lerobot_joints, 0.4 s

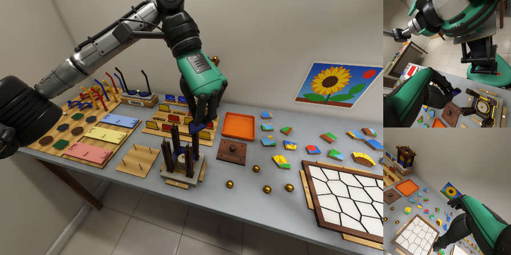R joints 128 80 -66 109 -87 105 -151, 408 -364 418, 1 0 -100, 100 -1 1, 96, tips 15 -12 123, 21 106 124, 4 106 125, -13 107 122, -28 104 102. L joints 94 30 -64 91 120 -101 -69, 429 43 239, 5 -1 -100, 74 67 3, 0, tips 15 -37 124, 24 -52 125, 6 -52 125, -10 -43 56, -22 -41 51. Torso joints 207. Base. Head 9 33. Camera 162 13 461, 72 13 -68, 15 -99 -3
{"right_j1.pos": 127.7, "right_j2.pos": 80.2, "right_j3.pos": -66.0, "right_j4.pos": 108.8, "right_j5.pos": -87.0, "right_j6.pos": 104.6, "right_j7.pos": -151.0, "right_grip.pos": 100, "right_thumb_x.pos": 14.9, "right_thumb_y.pos": -12.0, "right_thumb_z.pos": 123.1, "right_index_x.pos": 21.1, "right_index_y.pos": 105.7, "right_index_z.pos": 124.2, "right_middle_x.pos": 3.9, "right_middle_y.pos": 106.3, "right_middle_z.pos": 125.3, "right_ring_x.pos": -12.5, "right_ring_y.pos": 106.7, "right_ring_z.pos": 121.6, "right_little_x.pos": -28.1, "right_little_y.pos": 104.4, "right_little_z.pos": 102.2, "left_j1.pos": 94.1, "left_j2.pos": 30.5, "left_j3.pos": -63.7, "left_j4.pos": 91.1, "left_j5.pos": 120.1, "left_j6.pos": -101.3, "left_j7.pos": -69.0, "left_grip.pos": 0, "left_thumb_x.pos": 15.2, "left_thumb_y.pos": -37.4, "left_thumb_z.pos": 123.7, "left_index_x.pos": 23.9, "left_index_y.pos": -52.1, "left_index_z.pos": 125.2, "left_middle_x.pos": 6.1, "left_middle_y.pos": -52.5, "left_middle_z.pos": 125.2, "left_ring_x.pos": -10.3, "left_ring_y.pos": -42.9, "left_ring_z.pos": 56.1, "left_little_x.pos": -21.9, "left_little_y.pos": -41.5, "left_little_z.pos": 50.6, "t1.pos": 207.3, "forward.pos": 0.0, "left.pos": 0.0, "turn_left.pos": 0.0, "pan.pos": 8.6, "tilt.pos": 33.3}

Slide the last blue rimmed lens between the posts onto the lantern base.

{"right_j1.pos": 127.7, "right_j2.pos": 80.2, "right_j3.pos": -66.1, "right_j4.pos": 108.8, "right_j5.pos": -87.0, "right_j6.pos": 104.5, "right_j7.pos": -151.0, "right_grip.pos": 100, "right_thumb_x.pos": 14.9, "right_thumb_y.pos": -12.0, "right_thumb_z.pos": 123.1, "right_index_x.pos": 21.1, "right_index_y.pos": 105.6, "right_index_z.pos": 124.3, "right_middle_x.pos": 3.9, "right_middle_y.pos": 106.3, "right_middle_z.pos": 125.3, "right_ring_x.pos": -12.6, "right_ring_y.pos": 106.7, "right_ring_z.pos": 121.6, "right_little_x.pos": -28.2, "right_little_y.pos": 104.3, "right_little_z.pos": 102.2, "left_j1.pos": 105.7, "left_j2.pos": 30.9, "left_j3.pos": -80.4, "left_j4.pos": 90.0, "left_j5.pos": 129.7, "left_j6.pos": -115.3, "left_j7.pos": -108.1, "left_grip.pos": 0, "left_thumb_x.pos": 16.3, "left_thumb_y.pos": -45.5, "left_thumb_z.pos": 120.7, "left_index_x.pos": 22.6, "left_index_y.pos": -46.2, "left_index_z.pos": 122.4, "left_middle_x.pos": 6.1, "left_middle_y.pos": -46.5, "left_middle_z.pos": 122.1, "left_ring_x.pos": -10.7, "left_ring_y.pos": -42.4, "left_ring_z.pos": 56.0, "left_little_x.pos": -21.2, "left_little_y.pos": -40.7, "left_little_z.pos": 51.1, "t1.pos": 207.4, "forward.pos": 0.1, "left.pos": 0.1, "turn_left.pos": 0.0, "pan.pos": 8.7, "tilt.pos": 33.2}
